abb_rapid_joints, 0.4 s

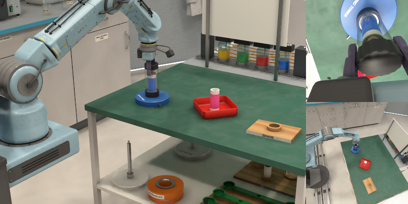R joints 8 57 20 71 -38 66 -118, 699 20 135, 0 0 -100, 91 41 0, 54. Torso joints 557. Base. Camera -799 -1170 762, 73 57 -37, 61 -79 -2
MoveAbsJ [8.2,57.0,19.6,70.5,-37.7,65.6,-117.8], vmax, fine, tool0;
g_MoveTo 53.5;
Set_torso [556.8];
Set_base [0.0,0.0,0.0];

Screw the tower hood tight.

MoveAbsJ [1.0,55.7,9.1,70.7,-26.6,63.3,-72.1], vmax, fine, tool0;
g_MoveTo 43.8;
Set_base [0.0,-0.2,0.0];
